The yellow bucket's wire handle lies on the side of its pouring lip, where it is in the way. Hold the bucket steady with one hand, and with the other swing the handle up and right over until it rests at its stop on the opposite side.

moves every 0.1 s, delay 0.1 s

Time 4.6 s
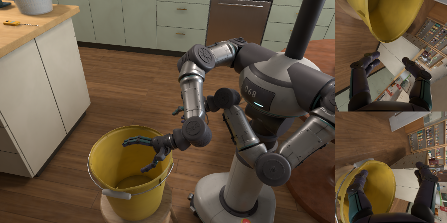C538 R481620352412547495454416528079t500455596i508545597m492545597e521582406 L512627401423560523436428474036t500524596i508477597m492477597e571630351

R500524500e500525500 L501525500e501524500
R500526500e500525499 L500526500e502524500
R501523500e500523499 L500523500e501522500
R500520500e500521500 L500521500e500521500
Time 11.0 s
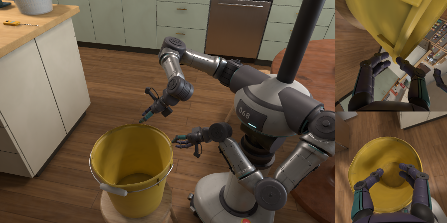C538 R482629403433574508529517594025t500482596i508518597m492518597e505593454 L512656400419554525442421480012t500515596i508489597m492494595e577654348

L508543504496500512500t500502500i500497500m500493501
L496550499496500512500t500501500i500497500m500494501e528521508
Rt500498500i500502500m500502500 L486548496496500512500t500499500i500499500
R499500499t500497500 L483537493496500511500t500498500
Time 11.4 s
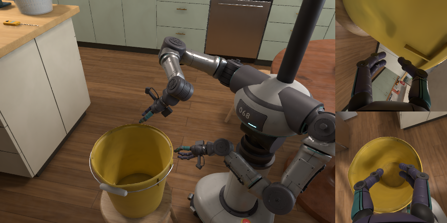C538 R482629402433574508529517594025t500481596i508518597m492518597e505593454 L511675400411540522457411485019t500517596i508486597m492486597e588662351

R499499498t500498500 L483523493497501509500
R499499497t500496500i500504500m500504500 L486512494
L490505496499500502500
R500500498 L495501498
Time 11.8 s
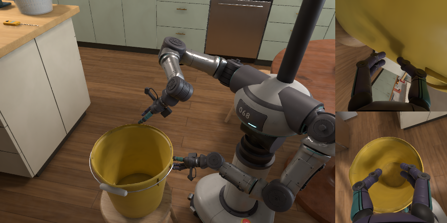C538 R481629402433574508529517594032t500478596i508521597m492521597e505593453 L505682398408533521464407488017t500514596i508486597m492486597e588663354

L498499499
R500499500
hold
Lt500502501
hold
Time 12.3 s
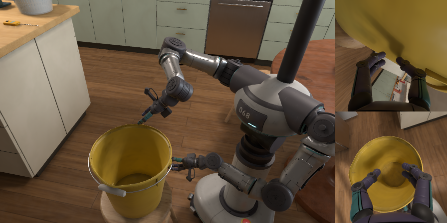C538 R481629401433574508529517594035t500477596i508523597m492523597e505593453 L505682398408533521464407488017t500514596i508486597m492486597e587663354

R500500498502499500500t500496500i500504500m500504500 L505496503501501499500t500505501i500497500m500497500
R500500494505497501500t500493500i500507500m500507500 L516488507501502497500t500506501
R501500490508494502500t500490500i500510500m500510500 L522475508501502495500t500504500
R501500486512491502500t500489500i500512500m500512500 L522461507501501493500t500503500i500497500m500497500
